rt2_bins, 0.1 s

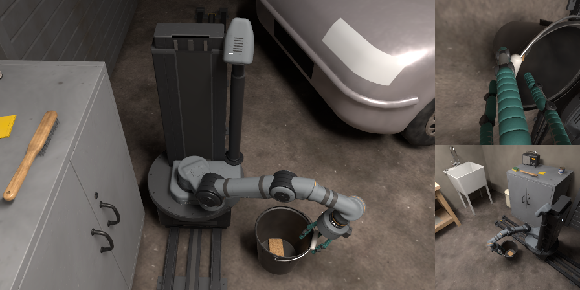R 297 480 221, -9 -26 -96, 64 -75 14, 67. Base. Camera 1006 116 1539, -68 -1 -73, -2 100 0

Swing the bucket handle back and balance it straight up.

0 128 127 136 128 128 128 122 128 128 128
